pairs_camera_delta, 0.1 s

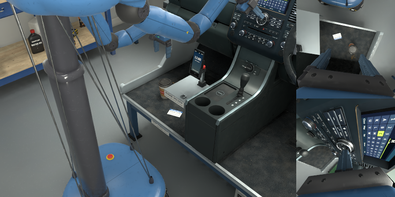R 536 -393 1531, 74 53 41, 63 -77 -13, 0. L 81 -261 1825, 5 79 61, -64 -45 63, 88. Base. Camera 1051, -5 -79 -61

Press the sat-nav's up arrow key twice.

R: position x=+0 y=+0 z=+0 grip=+1 | L: position x=+0 y=+0 z=+0 | base forward=+0 left=+0 turn_left=+0.0
